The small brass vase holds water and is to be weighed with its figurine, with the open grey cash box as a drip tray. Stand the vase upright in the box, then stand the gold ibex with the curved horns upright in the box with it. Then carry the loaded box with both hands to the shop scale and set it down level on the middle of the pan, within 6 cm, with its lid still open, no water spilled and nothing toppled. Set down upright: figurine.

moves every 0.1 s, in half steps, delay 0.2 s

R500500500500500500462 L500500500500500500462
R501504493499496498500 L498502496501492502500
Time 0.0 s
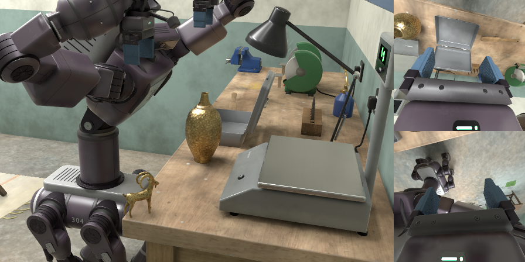C520 R463554532500600500475500403094e392550507 L507540616500600500525500597094e543524690

R503510483498492496500 L493506490500482504500
R506520468498484492500e492528493 L486512480502466508500
R510530453499478489500e492544488 L481518471501450511500
R512538440498472487500e485548492 L479522459500440513500
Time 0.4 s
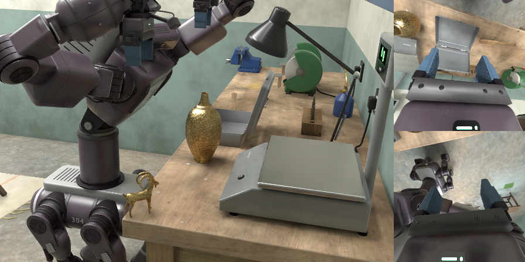C520 R464557528504600499482500402060e391553507 L505542614496600500509500600057e542524689

R512540436497472486500 L483524453498434514500e500506473
R512540436497472486500 L486524446496434515500e505514470
R512540436500472487500 L488526441494434514500e512524465
R511544434500474487500 L492528435494434514500e513530460
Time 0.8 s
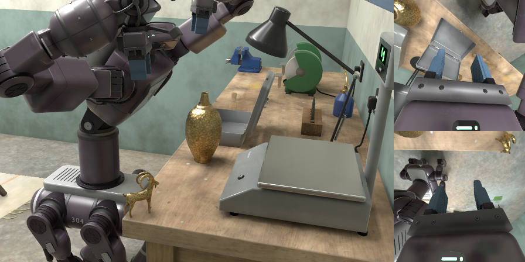C520 R467565515513599500502500400056e387561506 L501547604487599495465500594056e542524684

R513546433500474487500e487520505 L496530430491434513500e515538454
R511546434500476487500e486530503 L500532424490434512500e510534457
R511546432501476488500e488530499 L502532419488434511500e505530453
R507550429503476487500e493530499 L503534413489434510500e497522454
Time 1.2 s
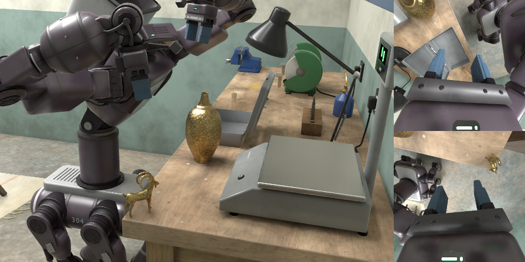C520 R470574502521598504519500402056e383567507 L501553590484597482427500568056e544530675

R511552428503476487500e495524498 L510538408487434509500
R511556428502478490500e501518497 L515540401486434507500
R510558426502480490500 L519542394484434504500e478508444
R508564427503480492500 L521548391486436503500e478522430
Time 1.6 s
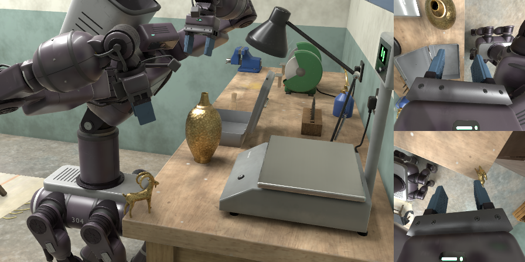C520 R472585487527596510535500406056e382572506 L503560571490594468404499529056e542533666

R509570428503482492500 L527554388487438500500e474524430
R505570444502486495500 L525554407488450499500e472516440
R503560462502490495500 L519544435490466498500
R500540482 L510528466495482498500
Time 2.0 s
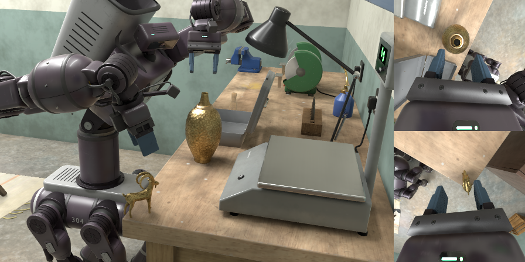C520 R473597475530594516545501411056e384575505 L507570552502591459400500494056e537537653

R502518495 L507514487497492499500
hold
R500498500
hold
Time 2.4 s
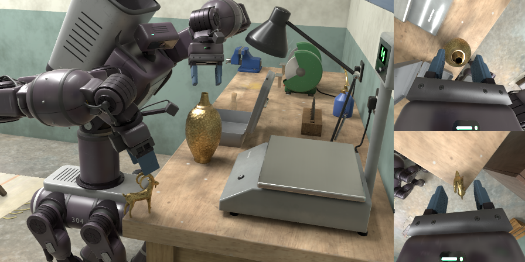C520 R473602473531594517547500412056e384576505 L509573548506590457401500485056e536538650

L500500500
Re503524496
Re508542494
Re510552493
Re512550492
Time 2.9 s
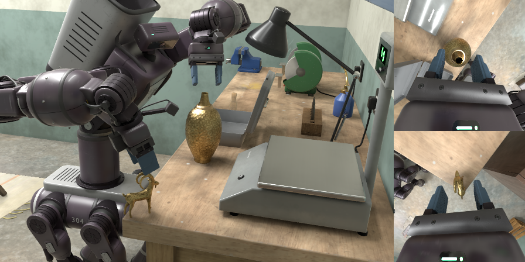C520 R473602473531594517546500411056e384580504 L508573548506590457401500485056e536538650

Re513550491
Re514552493
Re519552493
Re521546492
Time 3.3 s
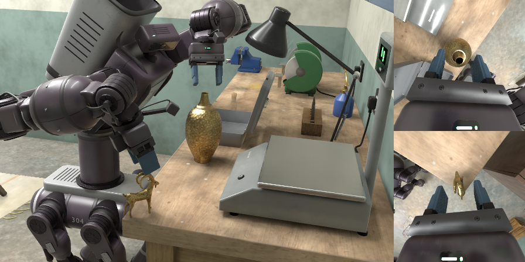C520 R473602473531593516546500411056e387590502 L508573548507590457401500485056e536538650

Re523548493
Re524544495
Re529552495
Re529546495
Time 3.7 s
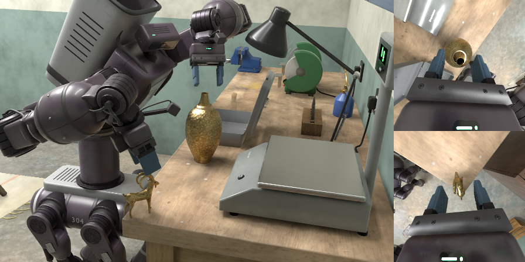C520 R472602473531593517546500411056e391600501 L507573548507590457401500485056e536538649

R500496500e531546495
Re528540497
Re528536497
hold
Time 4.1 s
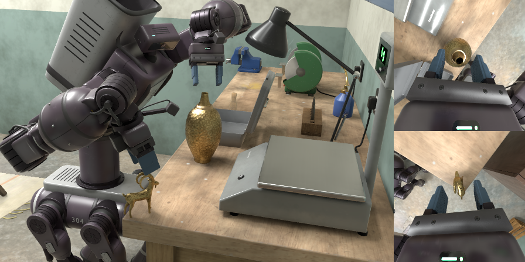C520 R473602473531593517547500411056e397609500 L508573548507590457401500485056e536537650

hold
hold
hold
hold
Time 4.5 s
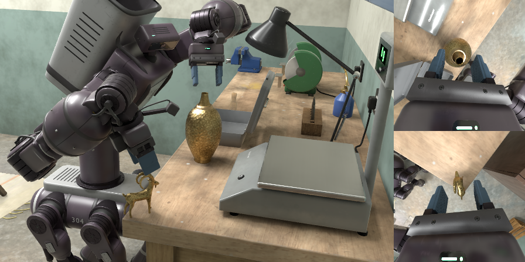C520 R473602473531594517547500412056e400612500 L508573548506590457401500485056e536538650

R502502499 L502502499
R500502500 L500502500
Re499500503 Le495492503
R500504500e494494505 L502504499e489486505
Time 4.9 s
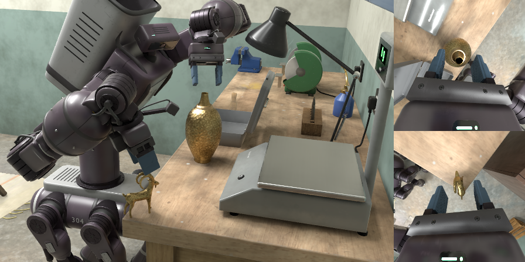C520 R473602473531594517547500412056e399612500 L509573548506590457401500485056e536538650

Re490484507 Le484478508
Re484478508 L498504501501500502500e483478506
Re484474508 Le481476507
Re484474508 Le479476508
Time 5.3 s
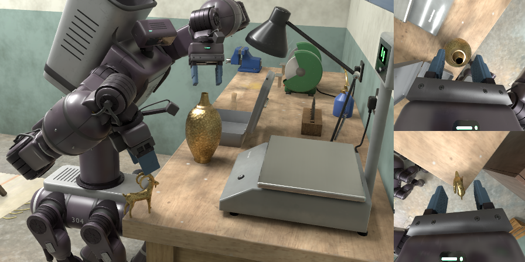C520 R473602473531593517547500412056e398609501 L508573548507590457401500485056e533534651

Re485472510 L500500500e475472508
Re485472510 Le472472507
Re487472509 L500500500e472474507
R502502499e488476508 Le476478505
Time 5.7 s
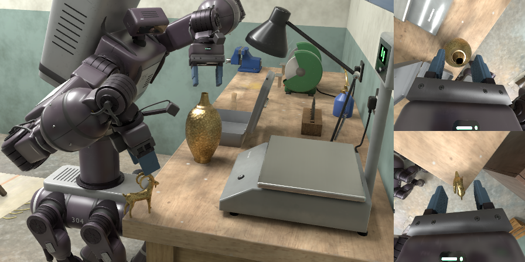C520 R473602473531594517547500412056e395603503 L509573548506590458401500485056e528528652

Re490480507 L500500500e480480505
R498496501e492484506 Le482482505
Re494488505 L500496500499500498500e487486505
Le492492502
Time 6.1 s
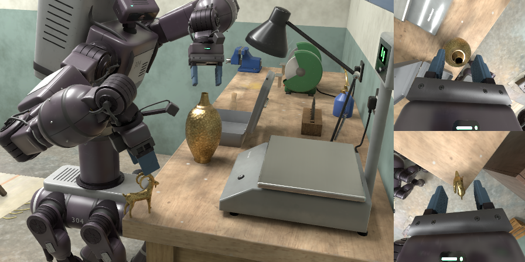C520 R473603473531594517547501412056e393599504 L509574548506590458401499485056e524524653

hold
hold
hold
R500496500499500498500 L498496501
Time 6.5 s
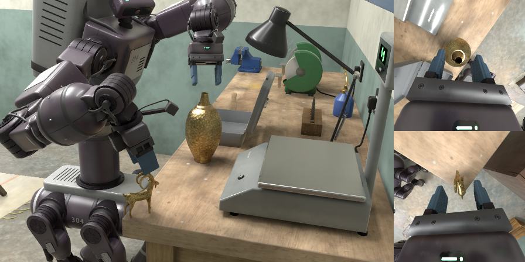C520 R473603473531594517547501412056e392598505 L509574548506590457401500485056e523524653

hold
L500502500
R502510504e489492501 L499512503
R501524506500502500500e476482501 L494524505
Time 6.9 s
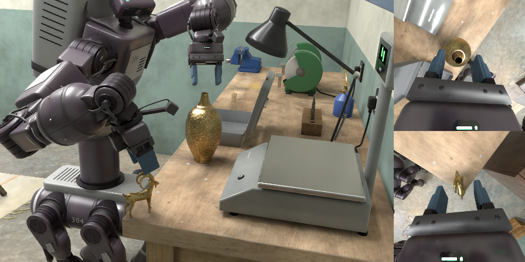C520 R473602473531594517547500412056e392598505 L509574548506590457401500485056e523524653

R501546506e466480504 L494540505
R502562504e470490506 L496550502
R503558501e481502507 L500544500
R500538500 L499526498
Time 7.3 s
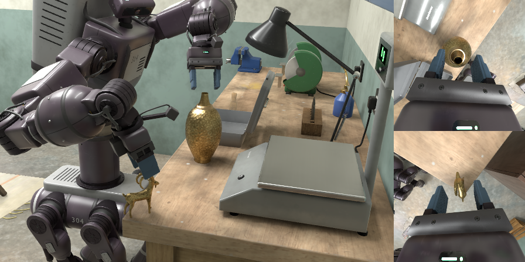C520 R474611474531594516546500411056e387595505 L508581549507590457401500485056e524526653

R498516501 L500510500
L500506500
hold
L500500500
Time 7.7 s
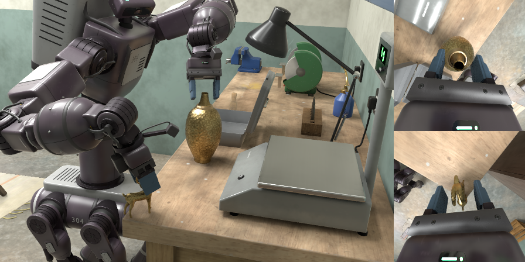C520 R474616474531594516546500411056e386597506 L508584548507590457401500485056e524528652

R500500500500500500460 L500498500500500500460
R500500500500500500460 L500498500500500500460
R500502500500500500460 L500500500500500500460
hold
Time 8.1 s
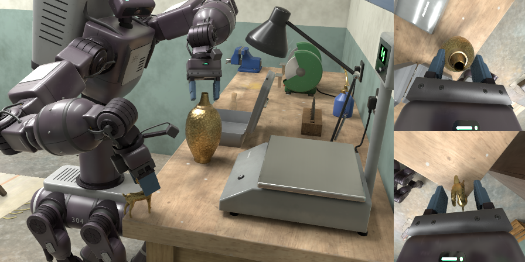C520 R474616474531594516546500411056e386597506 L508585548507590457401500485056e524528652

L500500500500500500460
R500498500500500500460 L500500500500500500464
hold
hold
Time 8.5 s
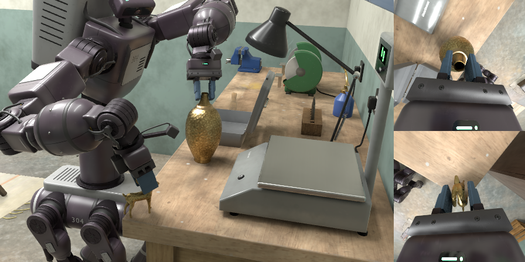C520 R474616474531594516546500411031e386597506 L508584548507590457401500485024e524527652

hold
hold
hold
hold
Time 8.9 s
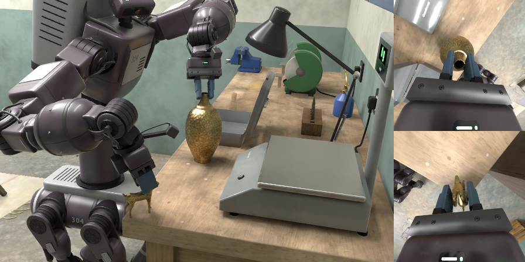C520 R474616474531594516546500411031e386597506 L508584549507590457401500485023e524527652

R501498497
hold
hold
hold
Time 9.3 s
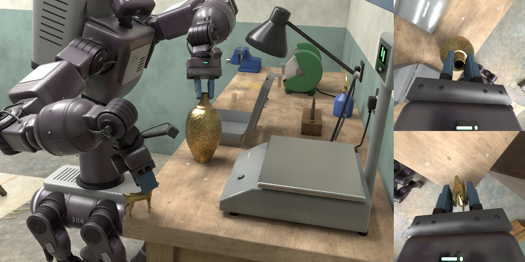C520 R474616474531594516546500411031e386597506 L508584549507590457401500485023e524527652

R500488500 L500498500
R500478500 L500488500
R500470500 L500474500
R498466501 L500464500
R498474501 L500472500
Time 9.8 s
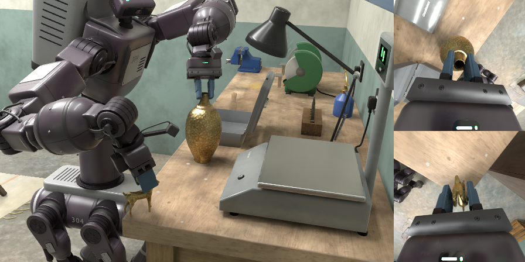C520 R474614473531594516546500411031e386596506 L508583548506590458401500485023e524527652

L500486500
hold
hold
hold
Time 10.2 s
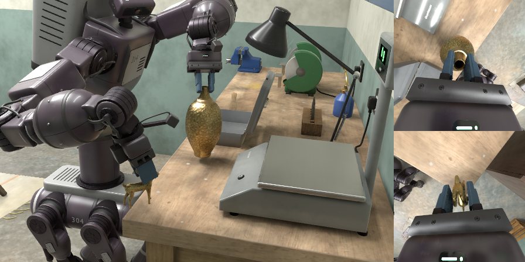C520 R474610473531594516546500411031e387594505 L508579548506590458401500485023e524525653

hold
hold
R499500503 L499498503
R499500503 L499496503
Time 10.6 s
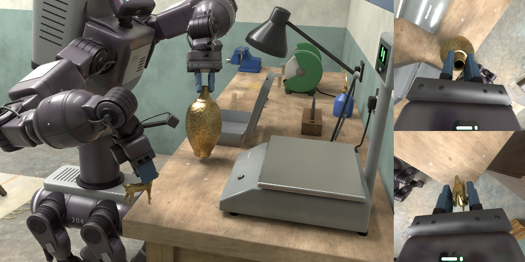C520 R474610473531594516546500411031e387594505 L508579548506590457401500485023e523525653

hold
hold
hold
hold
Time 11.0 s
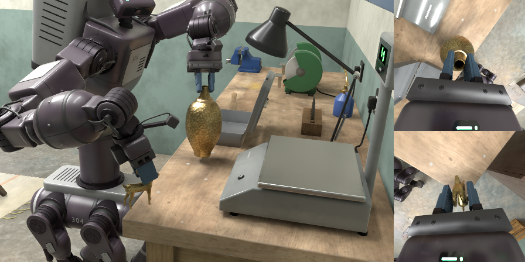C520 R474610474531594516546500411031e387594505 L508579548506590457401500485023e524525653

R499490503 L501480506500496500500
R501480506 L504464516500492500500
R505472515500502500500 L513448534500480500500
R510472524 L517446552500470500500
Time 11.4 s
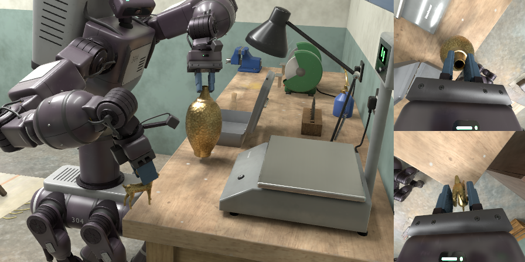C520 R474610474531594516546500411031e387594505 L508577549507590458401500483023e523523654

R513478531500502500500 L524452562500462500500
R514482533500502500500 L524462566500460500500
R515486535500504500500 L524470566500458500500
R518486536500504500500 L525474568500458500500
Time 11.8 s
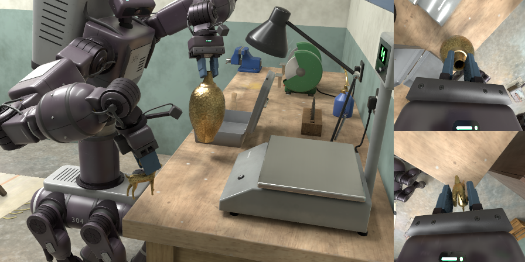C520 R476605479532594516545500410031e387593504 L512568559516590460407500463023e524513663

R517488538 L524478566500460500500e493454548
R517490538500504500500 L524480566500460500500
R518490540 L526482565500460500500
R519490542500504500500 L526486565502460499500
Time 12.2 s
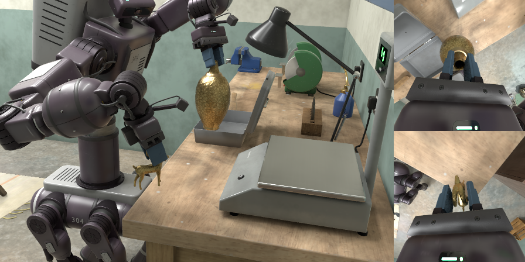C520 R480603487532594515542500409031e388593504 L517563574527590467423499436023e523505673

R521490546500504500500 L526490565500460500500
R522492547500504500500 L523492564500458500500
R522492549500504500500 L523492564500458500500
R524492553500504500500 L525496563502460499500
